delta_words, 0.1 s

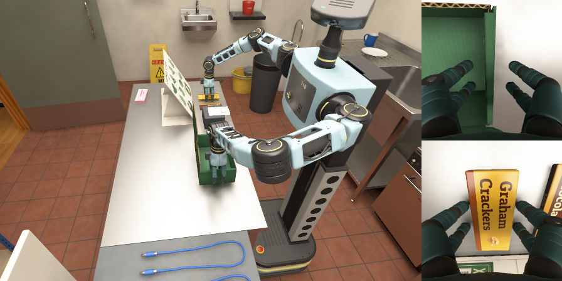R 5 818 1347, -1 100 0, 11 0 -99, 65, tips 19 -39 131, 19 42 131, -19 41 131, -19 -42 131. L 44 774 661, 1 100 -8, 13 -8 -99, 49, tips 18 31 131, 19 -34 131, -19 -33 132, -19 31 131. Base. Camera 834, 2 66 75, 100 -2 0

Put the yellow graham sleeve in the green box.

R right 0 tipaway 0 close 9t500505500i500495500m500496500r500505500 L right 7 up 48 near 2 tipaway 6 cw 1 tipleft 1 close 3t500499499i500503500m500502499r500500500 B500500500
